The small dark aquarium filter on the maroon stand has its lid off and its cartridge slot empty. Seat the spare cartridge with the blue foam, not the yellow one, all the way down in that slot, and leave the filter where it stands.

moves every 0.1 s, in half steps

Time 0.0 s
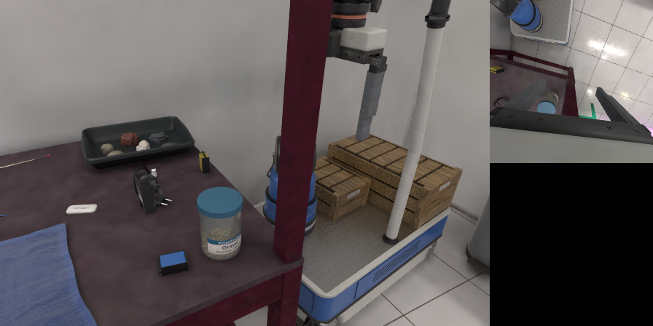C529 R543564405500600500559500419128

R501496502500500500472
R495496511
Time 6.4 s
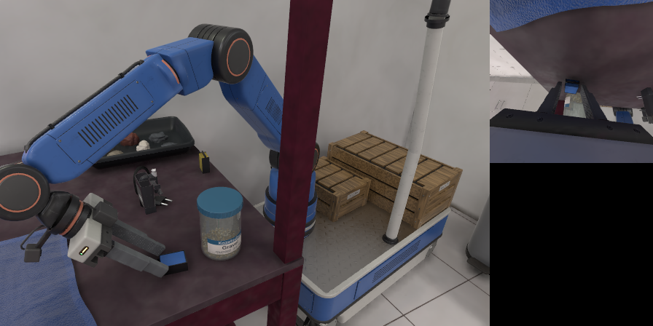C529 R464626381568570520471500596048

R512512503
hold
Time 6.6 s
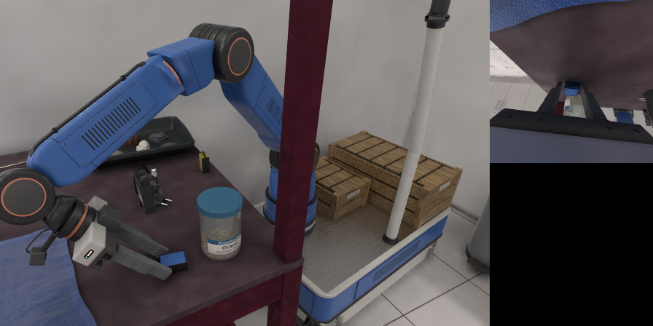C529 R465628381568570520471500596048

hold
R501496502499500502484
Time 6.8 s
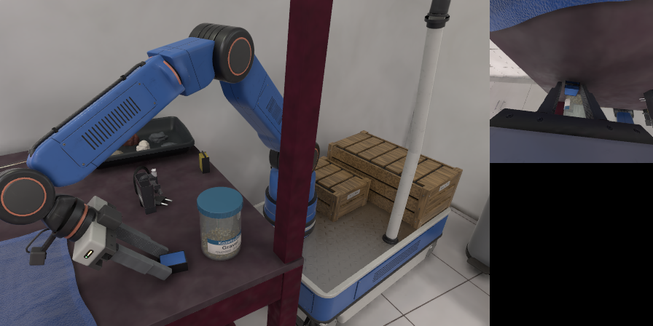C529 R465628381568570520471500596048

hold
hold
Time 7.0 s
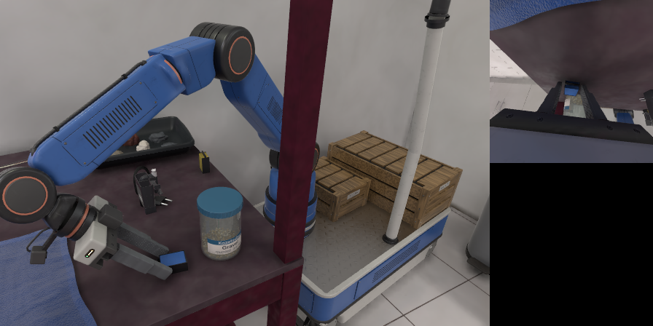C529 R465628381568571520471500596036

hold
hold
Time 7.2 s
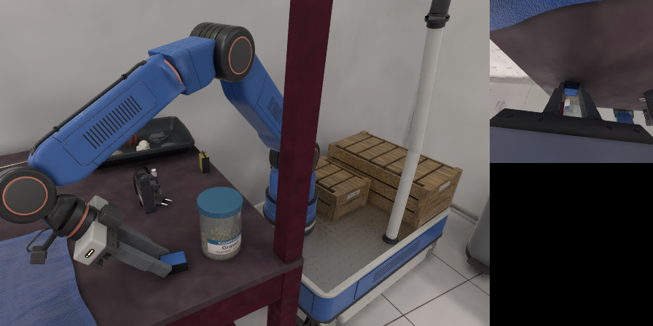C529 R465628381568571520471500596035

hold
hold
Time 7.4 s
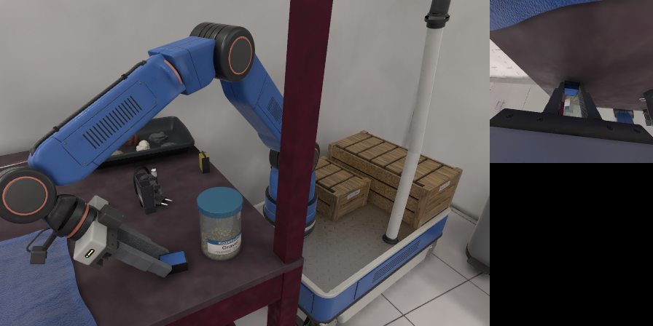C529 R465628381568571520471500596035

hold
hold
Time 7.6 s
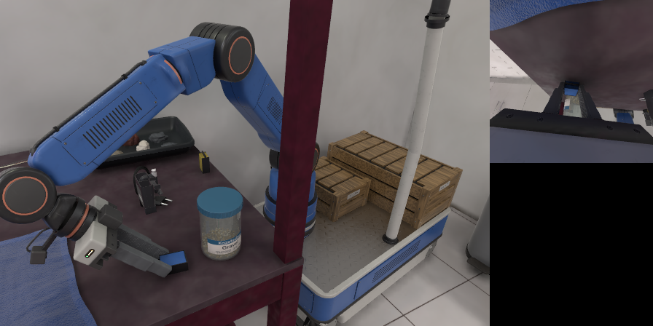C529 R465628381568571520471500596035

hold
R499496502
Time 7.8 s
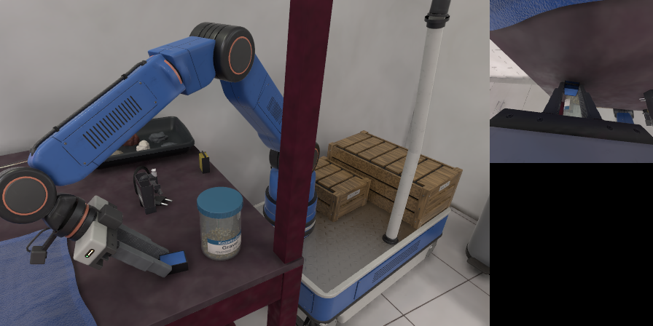C529 R465628381568571520471500596035

hold
hold
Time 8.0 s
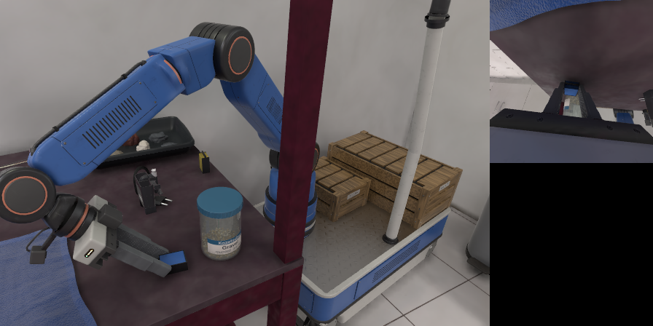C529 R465628381568571520471500596035

hold
R500482500
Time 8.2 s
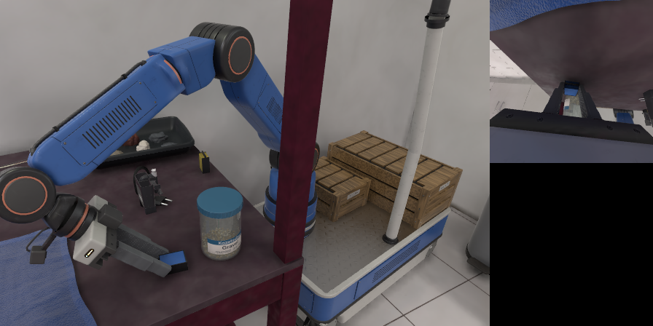C529 R465628381568571520471500596035

R499462502
R498430508493500509500
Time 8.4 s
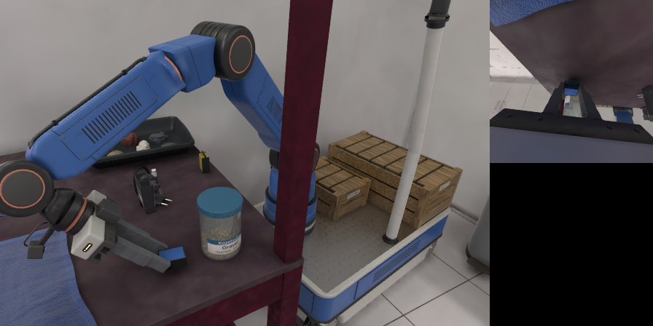C529 R465625381568571520471500596035

R494408515488500520500
R487398525476498541500
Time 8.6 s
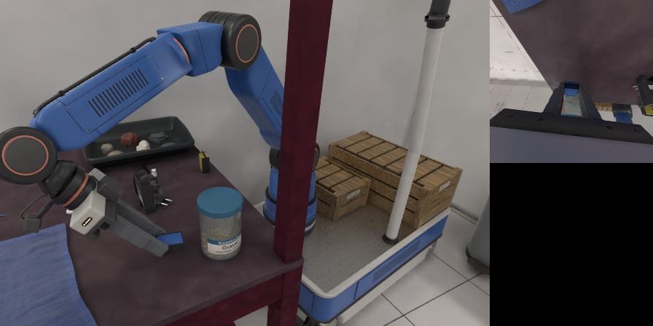C529 R464614383561578516471503596035

R478408533467496557500
R472416546465496565500
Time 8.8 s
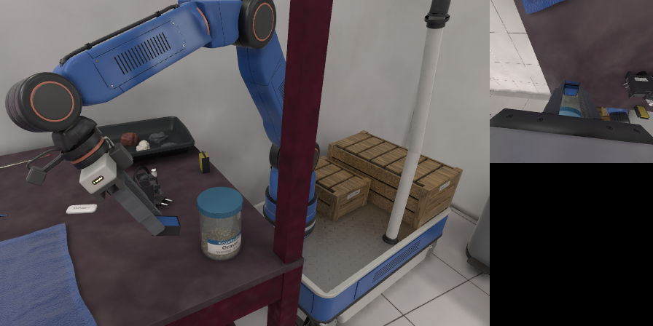C529 R461605386543590507468508595035

R466428555467496565500
R463440564469494566500
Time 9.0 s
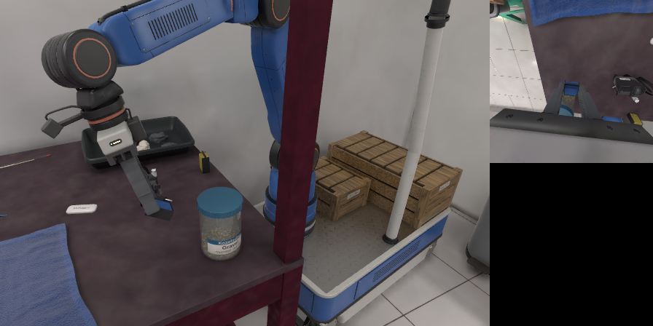C529 R458599392522597497465510593035

R463448573469494566500
R461458580471494567500
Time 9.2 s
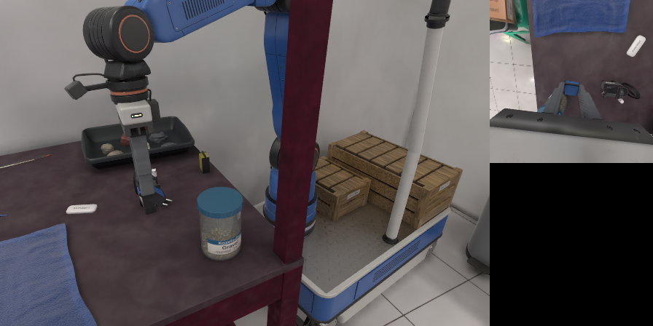C529 R454594400500599488461512591035

R458466590472496569500
R454476595473496573500
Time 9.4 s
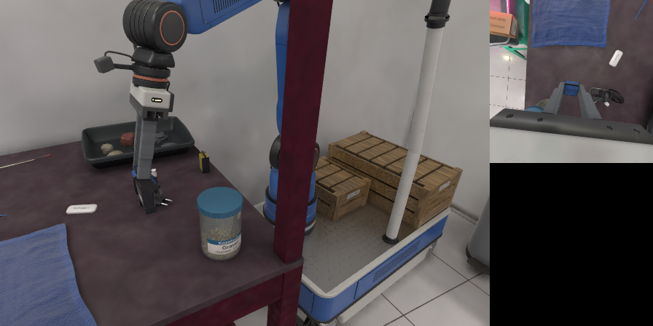C529 R450591409477595478457510590035

R453482599474496576500
R459488594478498571500
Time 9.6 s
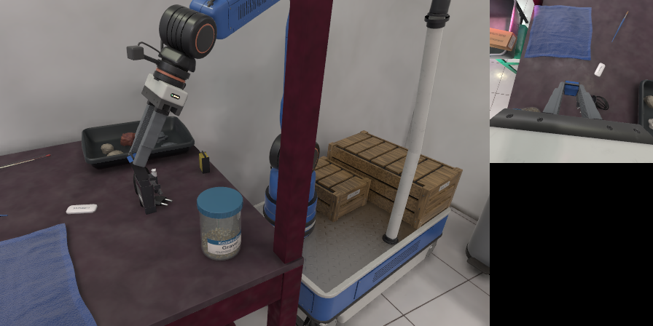C529 R445590419454584470453506588035

R471492573484498556500
R485496546490498537500
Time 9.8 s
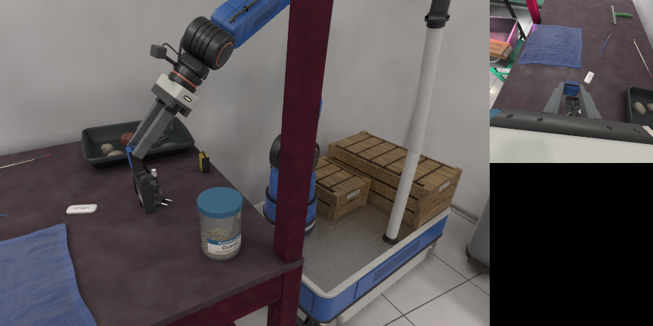C529 R443589425441573466451502587035

R494498521
hold
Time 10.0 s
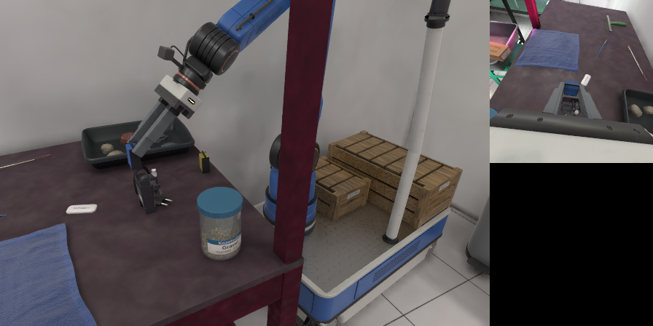C529 R442589427438570465451501587035

hold
hold
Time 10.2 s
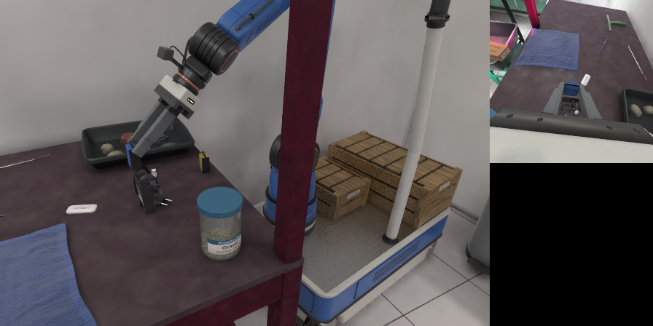C529 R442589427438570465451501587035

hold
hold
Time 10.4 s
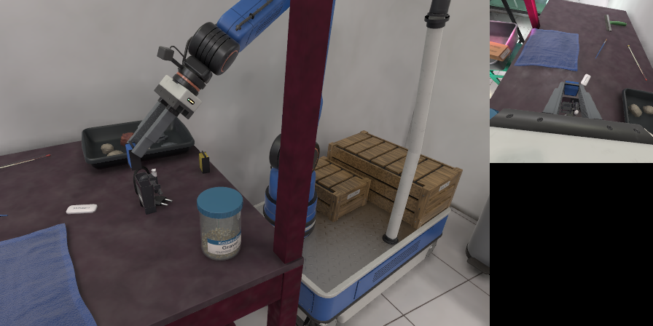C529 R442589427438570465451501587035

R502498499
hold
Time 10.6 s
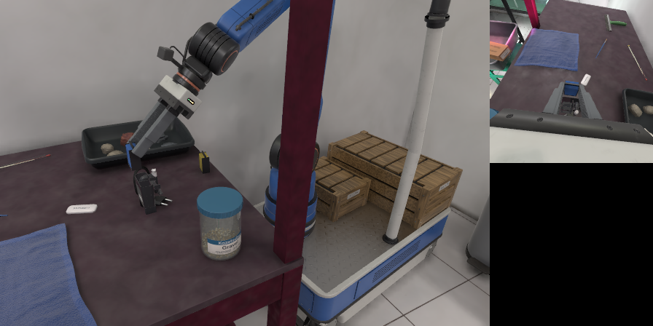C529 R442589427438570465451501587035

R504498499
R504496501499500502500
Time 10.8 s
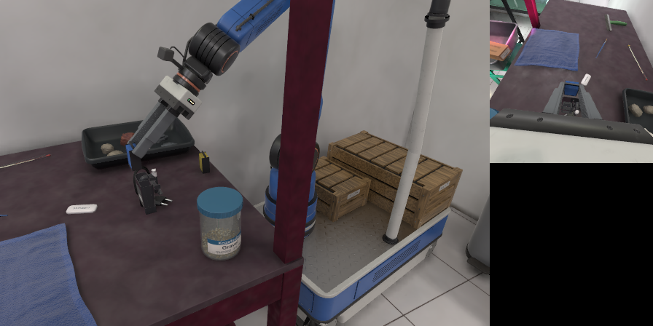C529 R442589427438570465451501587035

R502496501
hold
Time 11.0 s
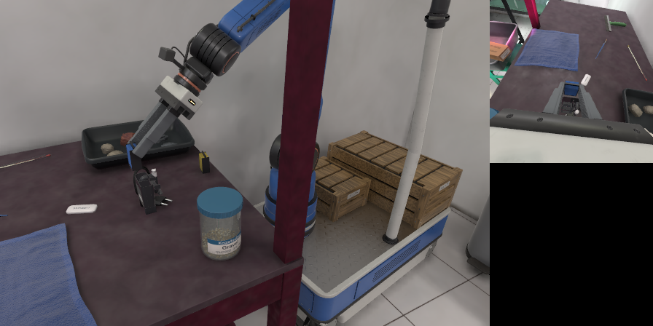C529 R442589427437570465451500587035

R502500501
R510512503
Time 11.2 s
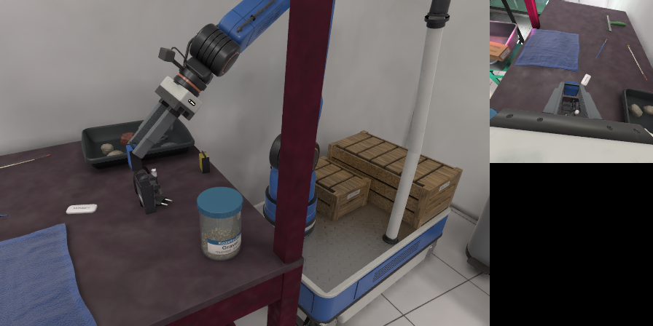C529 R443590427437570465451500587035

R517526505500502500500
R519536507
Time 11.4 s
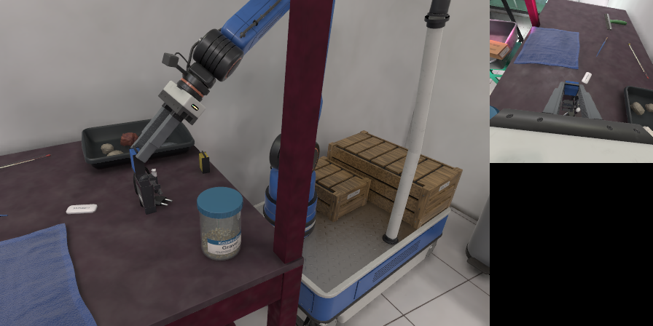C529 R444593427437570465452500588035

R517540507
R511534505
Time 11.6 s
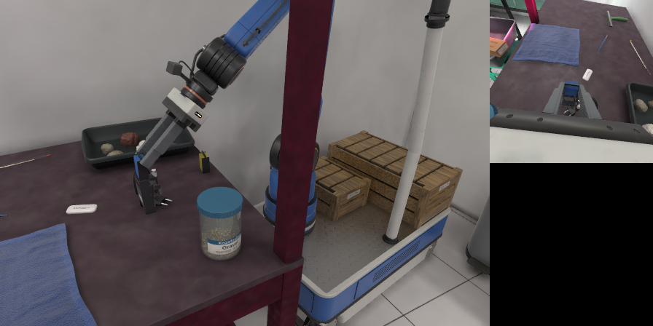C529 R446598428437570465452500588035

R506526502
R502520501
